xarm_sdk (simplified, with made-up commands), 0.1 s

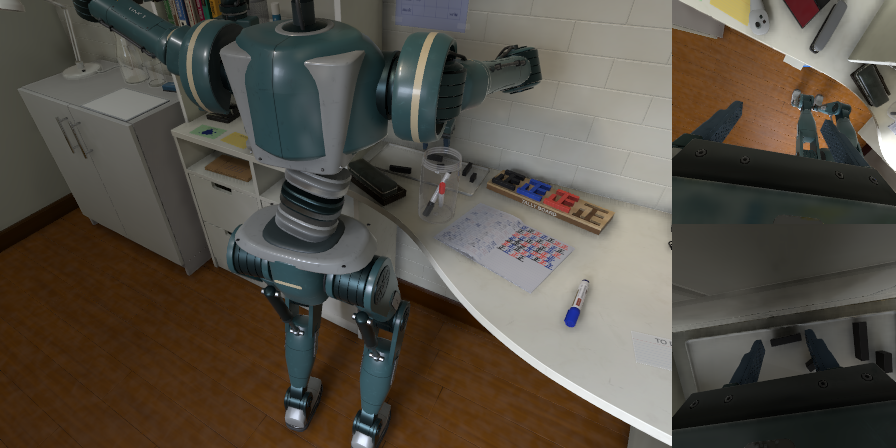R 562 -151 52, 34 -4 -94, -12 -99 0, 57. L 313 337 355, 0 0 -100, 0 -100 0, 110. Base. Camera -684 -364 756, 71 33 -63, 38 -92 -5
right.set_servo_cartesian([562.1, -150.9, 52.0, 179.8, -19.9, -6.8])
right.set_gripper_position(442)
left.set_servo_cartesian([313.1, 337.2, 354.5, -180.0, 0.0, 0.0])
left.set_gripper_position(850)
base.move(0.0, 0.0, 0.0)

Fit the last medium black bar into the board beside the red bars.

right.set_servo_cartesian([563.1, -150.7, 48.0, 179.8, -19.9, -6.8])
base.move(0.0, 0.1, 0.0)
